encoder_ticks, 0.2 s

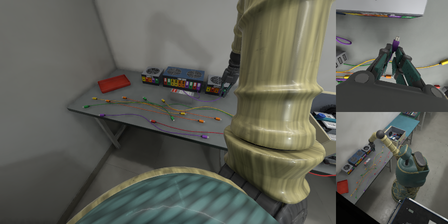R joints 150 9 -48 115 24 -45 -8, 486 -622 85, -4 6 -100, -84 -54 0, 12. Torso joints 478. Base. Head -27 46. Camera 121 -37 527, 62 -31 -72, -45 -89 0
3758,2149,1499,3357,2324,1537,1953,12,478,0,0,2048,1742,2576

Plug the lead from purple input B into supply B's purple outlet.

3754,2178,1519,3335,2282,1539,1868,0,479,0,0,2048,1744,2576
